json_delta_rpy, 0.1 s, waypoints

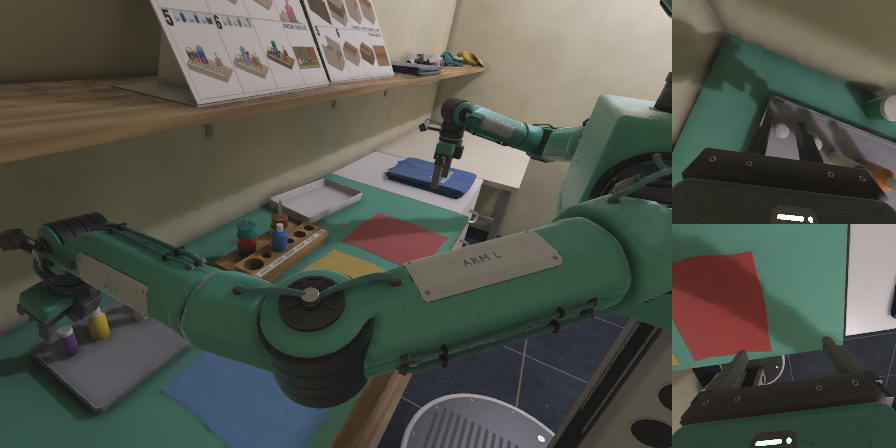R 446 -367 163, 0 0 -100, 0 -100 0, 110. L 812 559 73, 45 9 -89, 19 -98 0, 36. Base. Camera 237 743 546, 39 -79 -48, -86 -49 10

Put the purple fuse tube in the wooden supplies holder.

{"right": {"position": {"x": 0.0, "y": 0.1, "z": 0.0}, "rotation": {"roll": 0.0, "pitch": -0.1, "yaw": 0.0}}, "left": {"position": {"x": -1.0, "y": 0.1, "z": -13.7}, "rotation": {"roll": -1.0, "pitch": 4.7, "yaw": 2.1}}, "base": {"forward": 0.0, "left": -0.2, "turn_left": 0.0}}
